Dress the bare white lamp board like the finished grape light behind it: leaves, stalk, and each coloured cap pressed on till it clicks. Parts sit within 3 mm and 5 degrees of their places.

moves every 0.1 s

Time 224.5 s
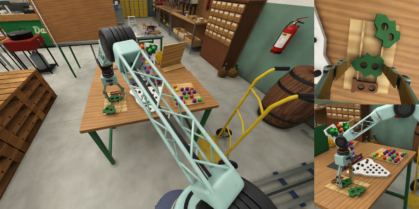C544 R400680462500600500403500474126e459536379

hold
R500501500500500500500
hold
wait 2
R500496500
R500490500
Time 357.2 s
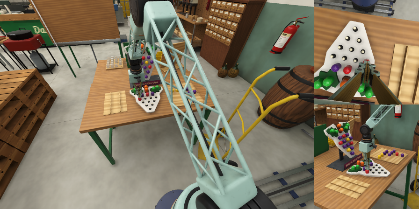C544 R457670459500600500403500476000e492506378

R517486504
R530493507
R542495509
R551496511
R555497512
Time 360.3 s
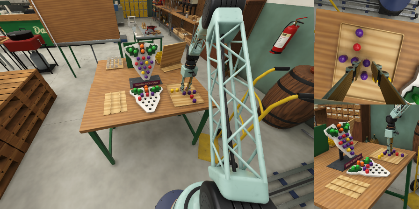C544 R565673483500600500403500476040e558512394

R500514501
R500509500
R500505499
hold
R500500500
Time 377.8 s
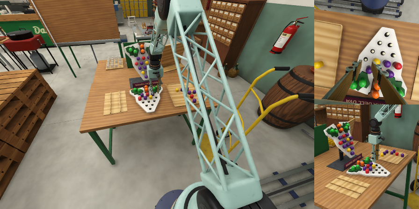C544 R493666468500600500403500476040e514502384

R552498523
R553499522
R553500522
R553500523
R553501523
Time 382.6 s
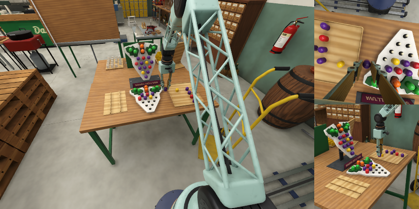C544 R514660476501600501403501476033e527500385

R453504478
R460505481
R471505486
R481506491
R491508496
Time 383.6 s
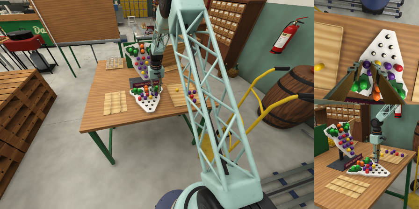C544 R495666466500600500403500476033e515500383

hold
R500507500
R500515500
R500520500
R500517500
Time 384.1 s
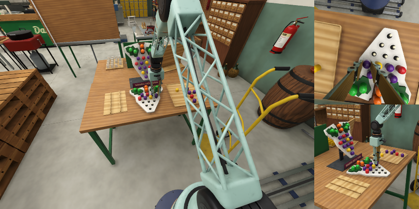C544 R495672466500600500403500476033e515503385

R500511500
R500506500500500500510
R500501500500500500506
hold
hold
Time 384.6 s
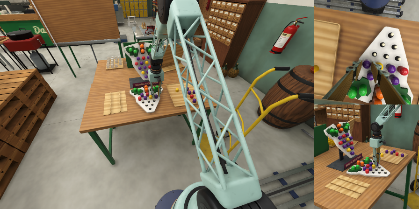C544 R495674466500600500403500476039e514505386

hold
hold
R500493500
R500486500
R500486500
R500494500
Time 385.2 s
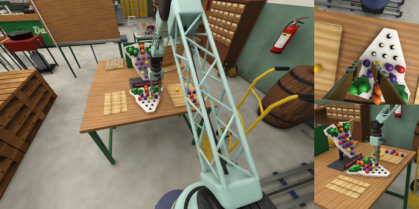C544 R495670466500600500403500476039e515503384

R500499501
R500499500500500500461
hold
hold
hold
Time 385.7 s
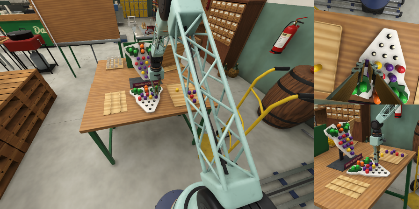C544 R495670466500600500403500476006e515503384

hold
hold
R500501500
R500506500
R500511500
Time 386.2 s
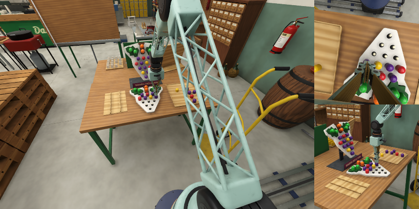C544 R495671466500600500403500476000e515503385

R500514500
R500516500
R500517500
hold
hold
R500503500
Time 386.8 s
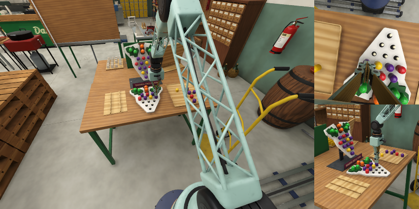C544 R495671467500600500403500476000e515504385

R501491500500500500534
R507487502
R516487504
R529493507
R541495509
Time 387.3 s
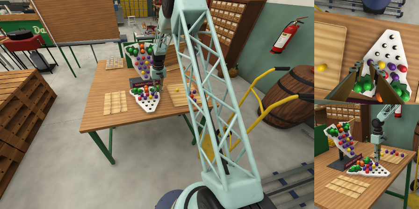C544 R501666468500600500403500476032e519501384

R550496511
R554498512
R555499512
R555500513
R555501513
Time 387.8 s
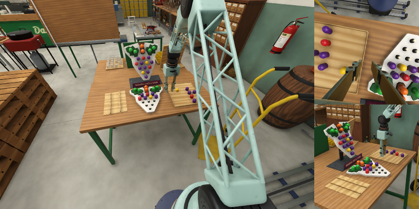C544 R526665474499600500403499476040e536502387

R555500513
R555500512
R555500513
R555501512
R554502512
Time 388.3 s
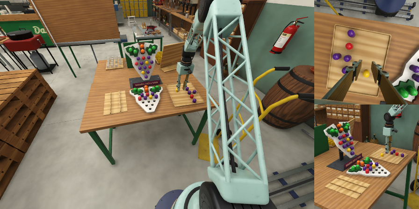C544 R554665480499600500403499476040e553506390

R550505511
R544506510
R532508507
R520508505
R509508503
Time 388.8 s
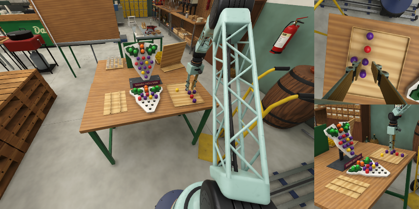C544 R577668485499600499403499476040e565512393

R503508501
R500507500
R499504500
R499502500
hold
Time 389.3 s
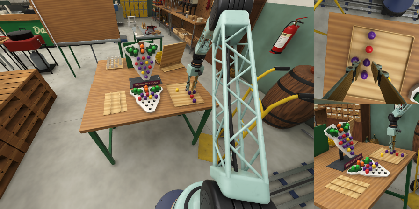C544 R578671486500600500403500476040e565514394

hold
hold
R500506500
R500512501
R500516501
R500513501
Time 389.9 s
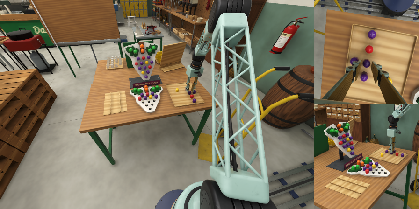C544 R578675486500600500403500476040e565516395

R500508500
hold
hold
R500500500500500500460
hold
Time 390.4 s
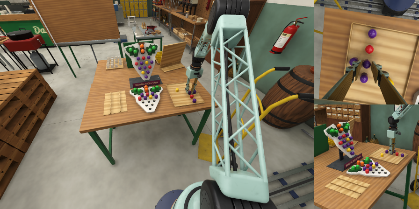C544 R578677486500600500403500476040e566517396

hold
hold
hold
hold
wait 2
R500489500
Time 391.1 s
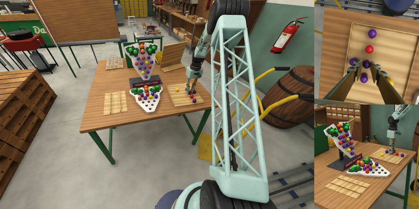C544 R578678486500600500403500476033e566517396

R498479499
R493471497
R485472496
R472475491
R460478487
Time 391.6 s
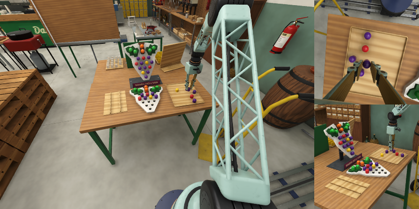C544 R572665484500600501403500476033e561508391

R452485484
R448490484
R447496483
R447498483
R448500483
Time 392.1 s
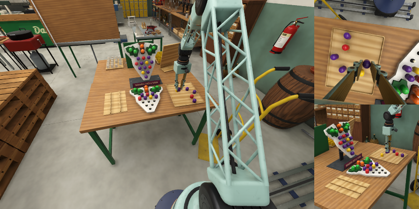C544 R545660475501600501403501476033e545499385

R448501483
R447500483
R447499483
R447500483
R448500483
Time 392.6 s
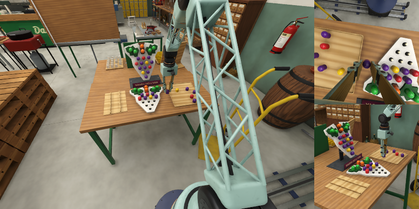C544 R518660466501600501403501476033e529495381

R447500483
R447500483
R448500484
R448500483
R447501483
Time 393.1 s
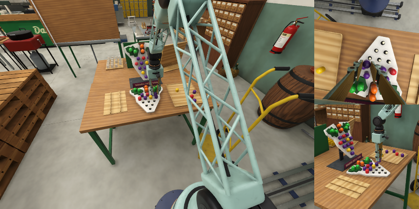C544 R491660457501600500403501476033e512493376

R448502483
R452504485
R458504486
R469505490
R480507493
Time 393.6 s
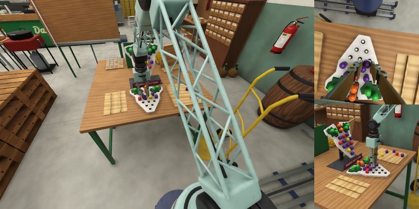C544 R468662450502600500403502476033e498494372

R490508497
R497509499
R501506500
R501504500
hold
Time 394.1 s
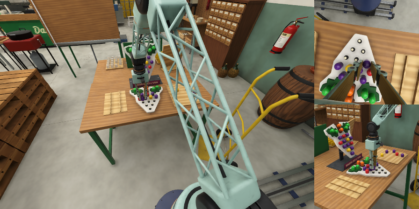C544 R465666449500600500403500476033e497496373

hold
hold
hold
R500508501
R500516501
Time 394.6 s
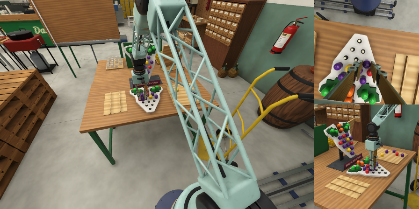C544 R465668449500600500403500476033e497497374

R500520501
R500517500
R500510500
R500507500501500500510
R500501500500500500506
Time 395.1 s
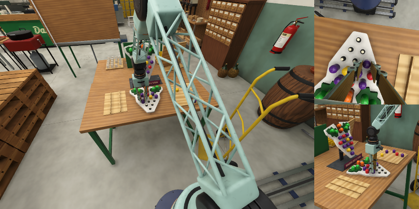C544 R465674449500600500403500476033e495501377

hold
R500500500
hold
hold
hold
R500492500
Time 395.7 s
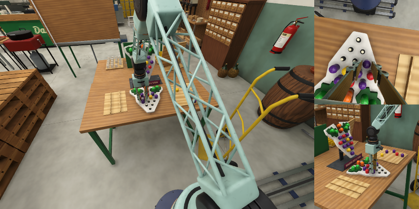C544 R465674449500600500403500476039e495501377

R500486500
R500487499
R500494500
R500499500500500500500
R500499500500500500461
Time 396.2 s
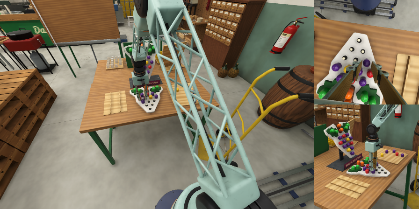C544 R465670449500600500403500476039e496499375

hold
R500500500
hold
hold
hold
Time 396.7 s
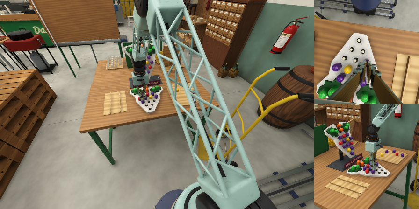C544 R465669449500600500403500476000e496498375

R500501500
R500506500
R500511500
R500514500
R500516500
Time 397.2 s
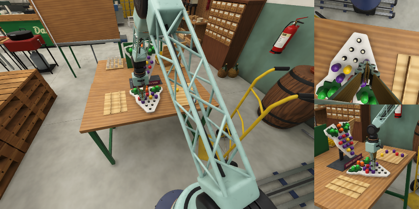C544 R465671449500600500403500476000e496500376

R500517500
hold
hold
R500503500
R501491500500500500534
R507487500
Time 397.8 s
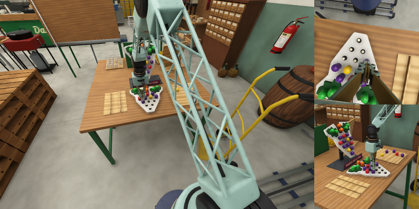C544 R465670449500600500403500476000e496499375

R516487501
R530493502
R542495502
R551495503
R554497503
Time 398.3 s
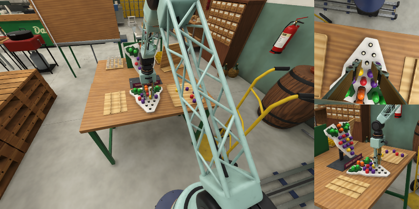C544 R482666450500600500403500476040e507493374

R555498503
R555500502
R555501503
R556500503
R556500503
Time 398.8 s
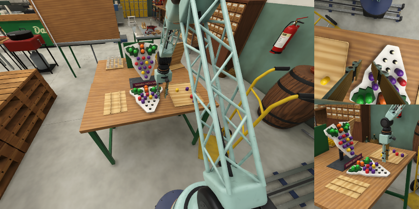C544 R508665451499600500403499476040e525490376

R556500503
R556500503
R555500503
R555500503
R555500503
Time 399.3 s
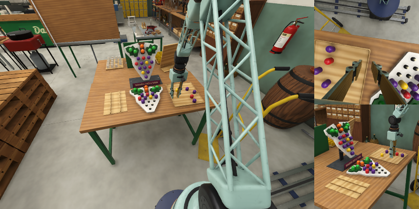C544 R540665453499600500403499476040e543490378

R556500502
R556500502
R555501503
R554502504
R550504503
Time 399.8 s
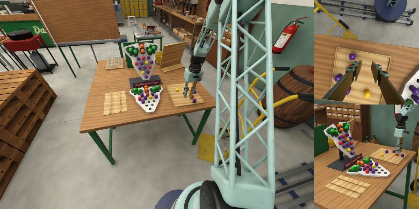C544 R569665455499600500403499476040e561491378

R544506502
R532508501
R521509501
R510509501
R503508500
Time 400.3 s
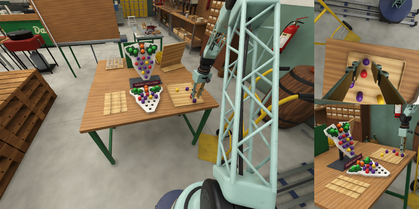C544 R584669456499600500403499476040e570495380

R500507500
R499504500
hold
hold
hold
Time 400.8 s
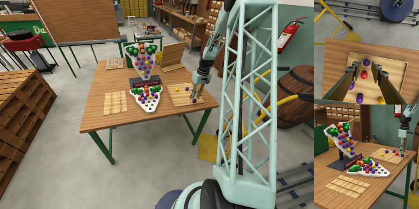C544 R584671456500600500403500476040e570496381

R501507500
R501513500
R501516500
R500513500
R500507500
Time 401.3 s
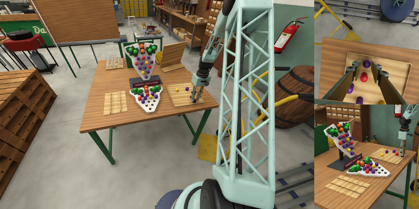C544 R584676456500600500403500476040e570500384

R500504500
R500501500
R500501500500500500460
hold
hold
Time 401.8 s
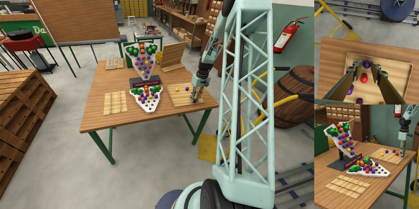C544 R584678456500600500403500476034e571500384

hold
hold
hold
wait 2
R500489500
R499478500
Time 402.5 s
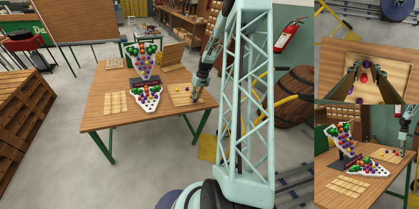C544 R584678455500600500403500476033e570499383

R493471500
R484472500
R470476499
R458478499
R450485498
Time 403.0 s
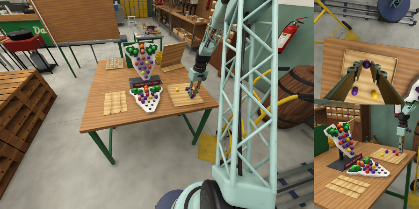C544 R573663455501600501403501476033e562490377

R446490498
R445496498
R445500498
R445501498
R445500498
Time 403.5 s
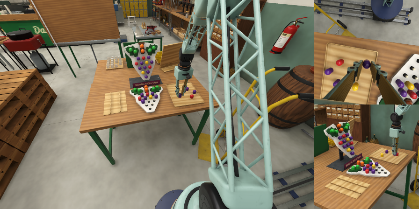C544 R545660454502600500403502476033e545487376

R445500499
R445500499
R445500498
R446500498
R446500498
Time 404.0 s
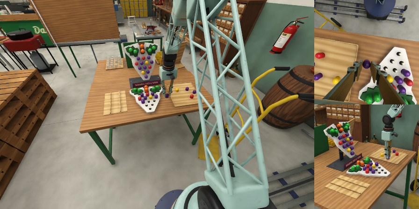C544 R516660453502600500403501476033e527488375

R445501498
R445501498
R446502498
R450503498
R456505499
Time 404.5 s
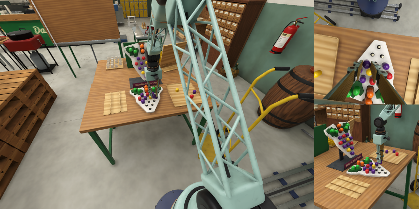C544 R490661452502600500403501476033e510491374

R468505500
R479507499
R490508499
R497508500
R501506501
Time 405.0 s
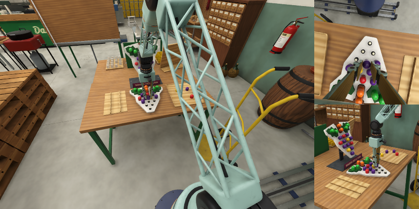C544 R478665451501600500403501476033e504495375

R501504501
hold
hold
hold
R500508499
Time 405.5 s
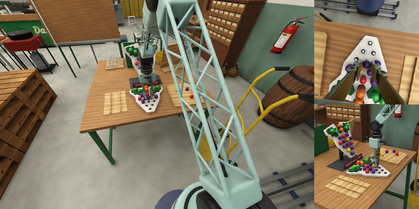C544 R478666451500600500403500476033e504495375

R500516499
R500520500
R500517500
R500510500
R500505500501500500510
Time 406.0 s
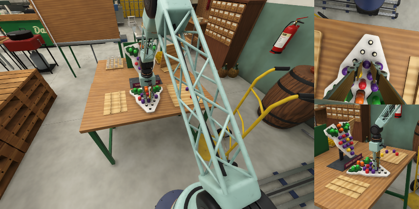C544 R478674451500600500403500476033e503500378

R500501499500500500506
R500501500
hold
hold
hold
R500493500
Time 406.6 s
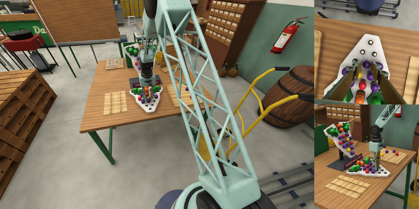C544 R478674451500600500403500476039e503500379

R500486500
R500486500
R500493500
hold
R500499500500500500461
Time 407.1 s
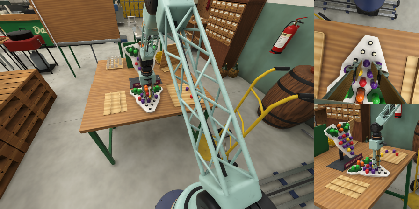C544 R478670451500600500403500476039e504497377

hold
R500500500
hold
hold
hold
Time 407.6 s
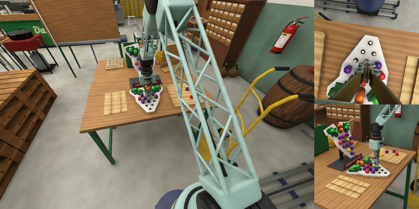C544 R478669451500600500403500476000e504497377

R500501500
R500506500
R500511500
R500514500
R500516500
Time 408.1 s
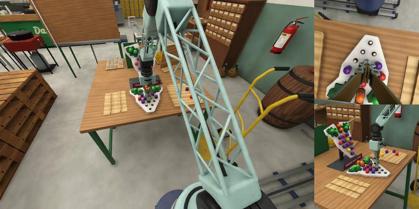C544 R478671452500600500403500476000e503498378

R500517500
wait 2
R500503501
R501491501500500500534
R507487502
R515487502
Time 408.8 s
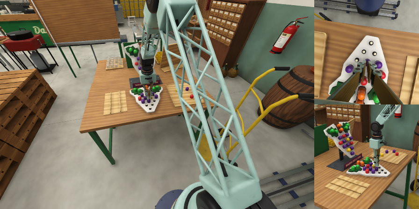C544 R480667452500600500403500476014e505496376

R528494505
R540495507
R549495509
R552497510
R553499510
